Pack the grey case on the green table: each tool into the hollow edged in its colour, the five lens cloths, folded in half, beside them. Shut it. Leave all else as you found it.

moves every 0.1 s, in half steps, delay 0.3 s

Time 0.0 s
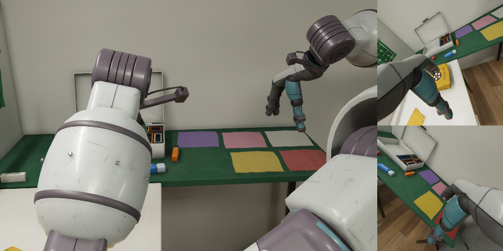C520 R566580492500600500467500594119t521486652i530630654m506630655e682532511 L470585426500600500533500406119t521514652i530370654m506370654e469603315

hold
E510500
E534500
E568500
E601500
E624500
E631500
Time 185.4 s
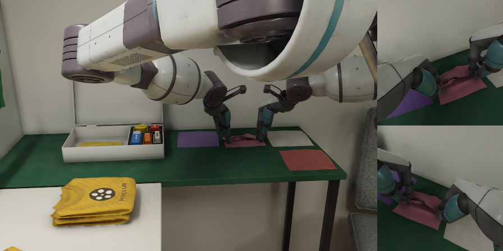C520 R565622565473596490488507599005t522537654i524570656m509554590e689546503 L534622563528596497511493401007t522463654i524425655m509446590e446531459

R501506511i498522497 L497504510i498483499
R499506510t500499500i498517498 L498506509i498489499
R501502508i498514499 L499504507i499491500
R501502508i498509500 L499504507i499494501
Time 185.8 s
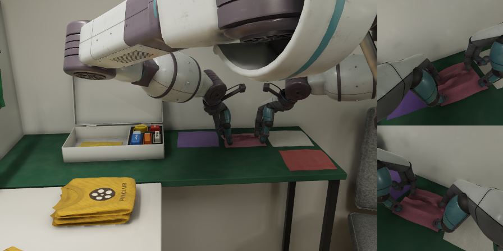C520 R565622566473596490488507599032t522522653i522594652m509554593e689546504 L534622564528596497511493401034t521478653i521403653m509445593e447529460

R499502510i499505501 L498504509i499496501
R499502510i499501502 L498504509i500498501
R501502508i500499502 L499506507i500499501
R501504508i500499502 L499504507i500499501
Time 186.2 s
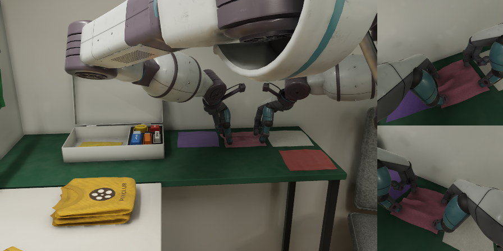C520 R564622567473596490488507599036t522522653i521603653m509554593e688546504 L534621566528596497511494401035t522479653i521401653m509445593e448529461

R501504508i500499501 L499504507i500499501
R499504507i500499501 L501506508i500499501
R499506507i500499501 L501506508
R499504507 L501504508i499498501
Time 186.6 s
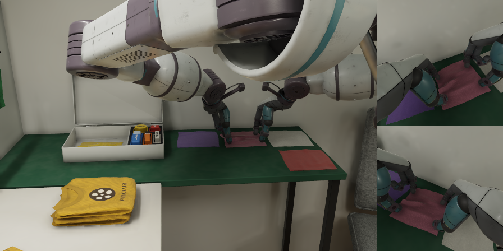C520 R565622568473596491488506599034t521522653i521597655m509554593e688546504 L534621567528596497511494401034t521479653i521404654m509445593e448529461

R499504507 L499504507
R499506507 L499506507
R499504510i499503500 L499506507
L499506507
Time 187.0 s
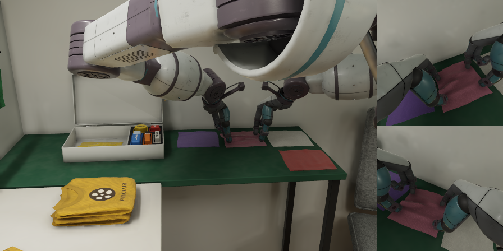C520 R565622569473596491488506599032t521522653i521594655m509554593e688546504 L534621568528596497511493401032t521479653i521406655m509445593e449529462

R499504510 L498504509i499495500
L498504509
R499504507i499504499 L499504507i499495500
hold
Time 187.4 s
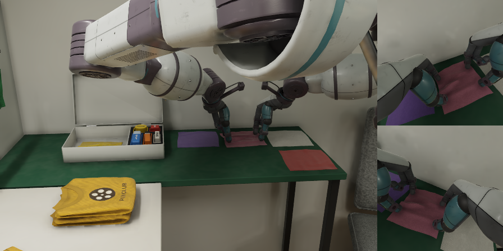C520 R564622571473596490488507599031t521522653i521593655m509554593e687546505 L534621569528596497511493401033t521478653i521406655m509445593e449529462

Ri499505500
hold
hold
R500494503 L499496502
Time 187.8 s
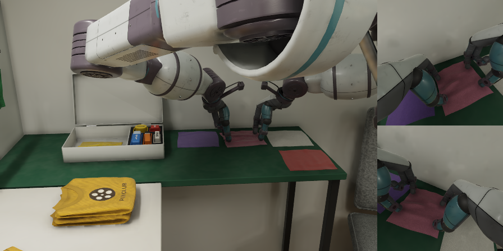C520 R564622571473596490488507599032t521522653i521595654m509554593e687546505 L534621570528596497511493401033t521478653i521405655m509445593e450529463

R502488501 L499488502
R499488502i500499500 Li500499500
Ri500497500 Li500503500
hold
Ri500498500
Rt500501500i500498500 L500500500t500499500i500503500
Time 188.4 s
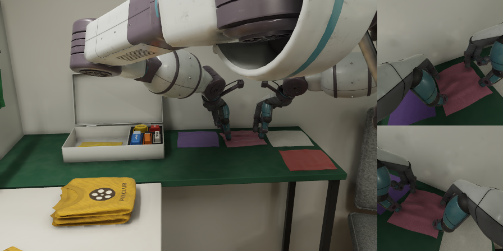C520 R564620572473596490488507599033t521522653i521596655m509554593e687545505 L534620570528596496511493401034t521478653i521403655m509445593e449528463

R502500501503500500500t500505500i501495500 L501500498503498500500t500495500i501506500
R502500501504498501500t500508500i501492500 L501500498504496501500t500492500i501508500
R501500498507496501500t500511500i501490500 L503500497507496501500t500489500i501507500
R500500500507496501500t500501500i500498500 L503500497507498501500t500491500i501507500e495506493
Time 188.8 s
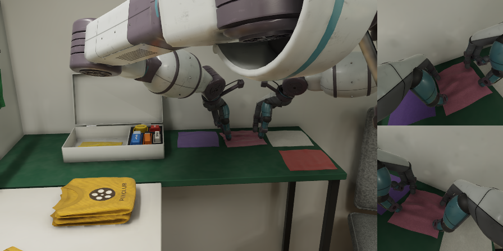C520 R564620572473596491488506599030t522523653i522593655m509554593e687545505 L534619570528596497512494401031t522477653i521407655m509445593e449528463

R500502500507496501500t500504499i500495499m500500498 L501502496507496501500t500497500i501506500
R502502501507496501500t499500500i500497500m500501500 L501500498507496501500t500501500i500502500
R502502501507498501500t500503500i501495500m500500501 L503502497507496501500t500497499i500505499m500500499
R502502501507498501500t500503500m500500501 L503502497507498501500t500499500i500502500m500501500
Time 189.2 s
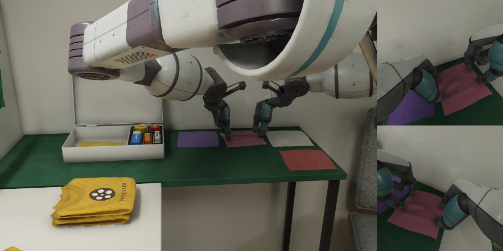C520 R564620572473596495486501599020t521530653i522586655m509554593e688545504 L534619570527596503514499401016t522467653i523416655m509445593e448530461

R502502501506496502500t500502500 L503502497507496501500i500502500
R502502501506496502500t500505499i500495499m500500497 L503504497t500497499i501504499m500500499
R500504500t500501500i499500500m499500500 L501504498504498501500t500501500i500500499m500500501
R500506500t500502500i500498500m499500500 L500506500t500499500i500499500m500500501
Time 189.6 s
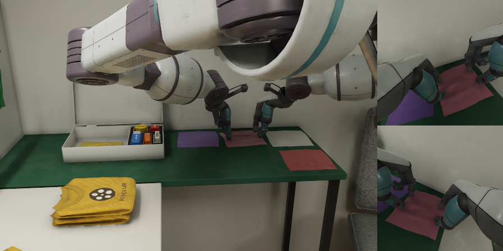C520 R565620573472596499483496598014t521533653i523581655m509554593e689546503 L534620569527596509517504402014t522466653i523419655m509446593e448533459

R500510500t500499501i500502501m500500502 L500510500500500500500
R500508500 L500510500
R500508500e497498503 L500508500
R500508500 L501508498
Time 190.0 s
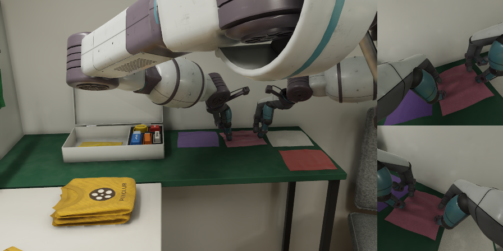C520 R565621573472596500482495598012t521535653i523580655m508554593e690546503 L534621570526596510517505402013t522465653i523419655m509446593e448535458

hold
hold
hold
Lt500502501
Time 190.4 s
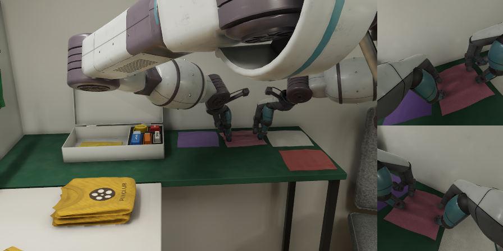C520 R565622572472596500482495598012t522535653i523581655m508554593e689546503 L534622569526596510517505402011t522464653i523419655m509446593e448536458

Lt499502501
R499504502
R499502502 L500504503
R499502504 L499504504
R499502507t500499500 L499504507t499503500
R498502509t499500499 L498504509
R498502509 L499506510e505496507
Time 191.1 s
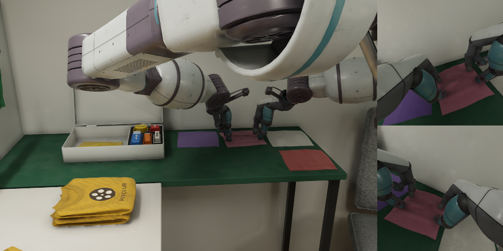C520 R565622573472596500482495598013t522535654i523581655m508554593e689546503 L534621569526596510517505402012t521465653i523419655m509446593e448536459

R498502512 L499506510
R498502512 L499506510t500497500
R499502510t500501500 L498506509t500495500
R499502510 L497506510t500493499
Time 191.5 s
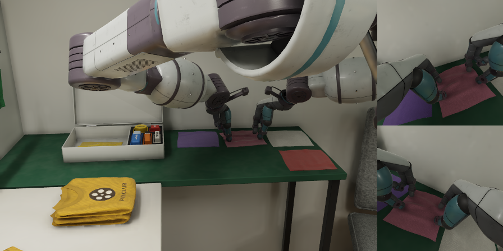C520 R564622574472596500482495598013t521534653i523581655m508554593e689546503 L534621571526596510517505402017t521470654i523419655m509446593e449535460

L498506509t500492499
Rt500502500 Lt500493499
Lt500493499
hold
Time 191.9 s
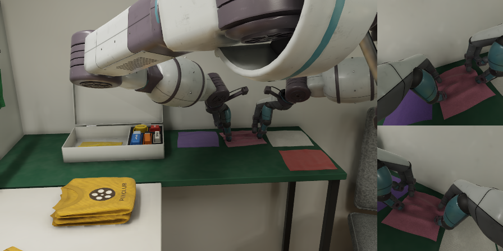C520 R564622576472596500482495598013t521534653i523581655m508554593e688546504 L534621572526596509517505402016t521469654i523419655m509446593e450534460

Li500499500
R499498502t500497500i499504499 L499500502t500501499i499496500
R499492502t500494500i499506499 L499494502t500505499i499494500
R499488502498500499500i499506500 L499492502500500500500t500507500
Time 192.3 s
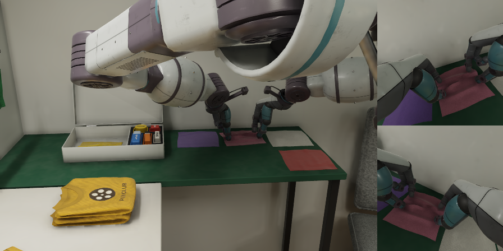C520 R564622576472596500483495598013t521535653i523581655m508554593e688546504 L534621572526596509517505402011t521464653i523419655m509446593e450535460

L500492500497500500500t500506501
R500496500496502499500 L501496496496502499500
R502500501494502500500 L503498497496502499500
R500500503494500500500 L500500497496500499500
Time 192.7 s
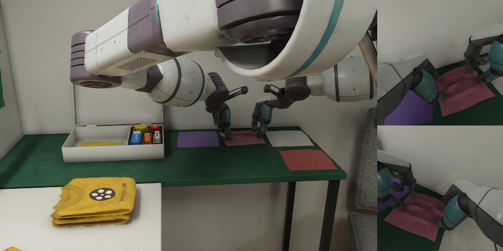C520 R564620576472596499483496598021t521529653i522587655m509554593e688546504 L534620573526596509517504402020t521470653i522413655m509446593e449534461

R502502501496500499500 L501500496494500500500
R499500502496500499500 L501500496494502500500
R499500502496502499500 L503500497494502498500
R500502503496502499500 L500502497494500498500
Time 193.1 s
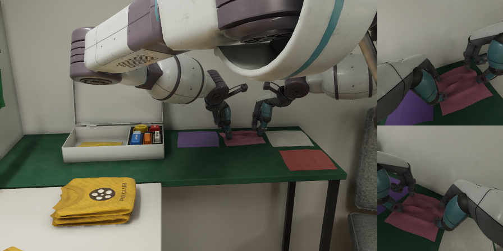C520 R564620576472596496483499599022t521529653i522588655m509554593e688545505 L534620572527596506517502401021t521471654i522413655m509446593e449532461

R502504501496500499500 L498504499496500499500
R500508500496500499500 L500508500
R500514500 L500512500
R500512500 L501512498
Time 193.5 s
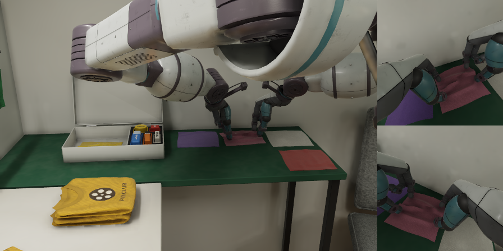C520 R564621576473596493484502599022t521529653i522588655m509554593e687545506 L534620571528596502516497401021t521471654i522413655m509446593e450531462

hold
Li500499500
hold
Rt500501500i500498499 Lt500497500
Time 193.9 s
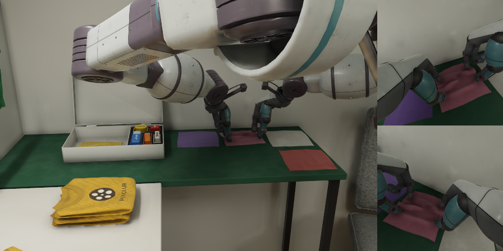C520 R564622576473596492484503599022t521529653i522587655m509554593e686546506 L534622571528596502516497401021t521471654i522413655m509446593e450532462

R498502499t500504500i500495500 Lt500494500i500504500
R500502497t500505500 L501504496
R500502494 Lt500494500i500504500
R501502493t500504500i501494500 L501504493t500495500i501506500
Ri501493499 L501504493497500500500t500495500e499492502
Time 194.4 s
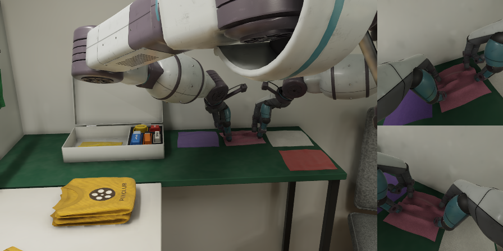C520 R564622576473596493484503599016t521533653i522585655m509554593e686546506 L534622571528596502516498401016t521466654i522414655m509446593e450532462

R501502496t500503500i501493499 L501504493t500495500i501506500
R501502496t500503500i501494500 L501504493t500495500i501507500
R501500496t500503500 L501504493t500495500i501507500
R501500496t500503500i500495500 L501504493t500495499i501509499
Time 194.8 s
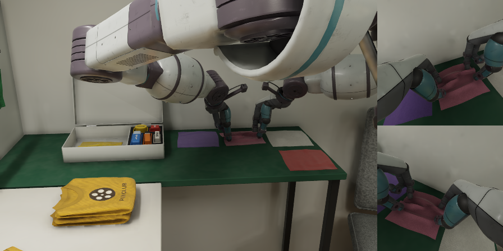C520 R564622575473596492484503599010t521536653i523579655m509554593e687546505 L535622570527596502516497401009t521461654i523417655m509446593e450531462

R500502494t500504500i500494499 L502506494t500495500i501509499
R501502496t500504500i501494500 L502504494t500496500i501508499
R501500496t500504500i501495500 L501504493t500496500i501507499
R502500494t500504500i501495500 L501504493t500495500i501507500
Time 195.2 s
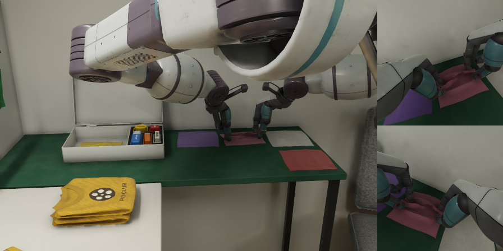C520 R564622574473596492484503599003t522540653i524573655m508554593e687546505 L535622568527596502516497401000t522454653i524424656m509446593e449531461

R501500493t500504500i501494500 L502502494i500506500
R500500494t499504500i500495500 L502504494t499496500i500507500
R501500496t500504500i501494499 L502504494t500494500i501509499
R501502496t500504500i501494498 L501504493i501509498
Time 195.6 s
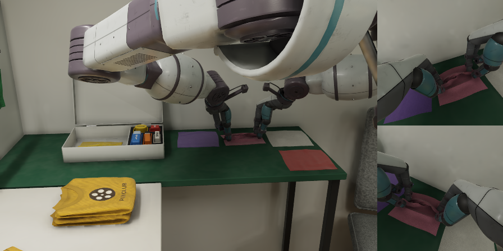C520 R565622573473596492484503599000t522544653i525569656m508554593e688546505 L535622567527596501516497401000t522450654i525429656m509446593e449532461

R501502496t500505500 L501504493t500496498i501508498
Rt500506500i500499500 Lt500491497i502512497m500500497
Rt500504499i500496499m500500499 Lt501488496i503515496m500501496
Rt501507498i501492498m500500496 Lm500501496
